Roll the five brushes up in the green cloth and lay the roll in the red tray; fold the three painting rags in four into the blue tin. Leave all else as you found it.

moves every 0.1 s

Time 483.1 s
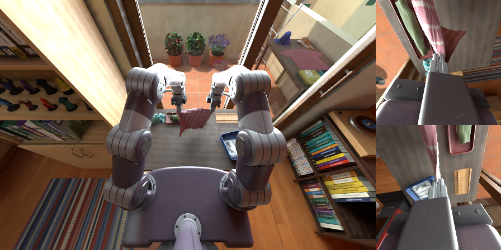C557 R539657381500600500500500600002e544562323 L488657381500600500459500409002e472561324 E500557

hold
hold
hold
hold
hold
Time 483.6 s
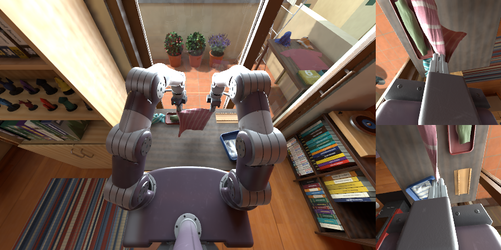C557 R539657381500600500500500600002e544562323 L488657381500600500459500409002e472561324 E500557

hold
hold
hold
hold
hold
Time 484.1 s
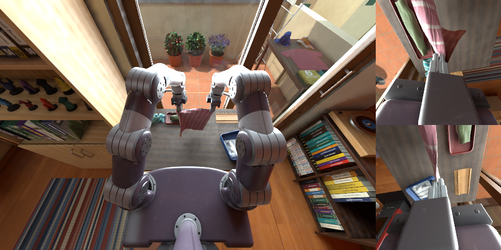C557 R539657381500600500500500600002e544562323 L488657381500600500459500409002e472561324 E500557

hold
hold
hold
hold
hold
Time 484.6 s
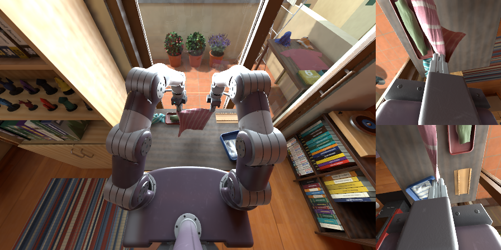C557 R539657381500600500500500600002e544562323 L488657381500600500459500409002e472561324 E500557

hold
hold
hold
hold
hold
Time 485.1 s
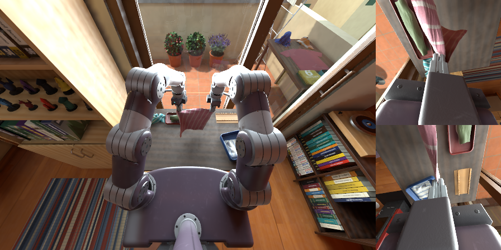C557 R539657381500600500500500600002e544562323 L488657381500600500459500409002e472561324 E500557

hold
hold
hold
hold
hold
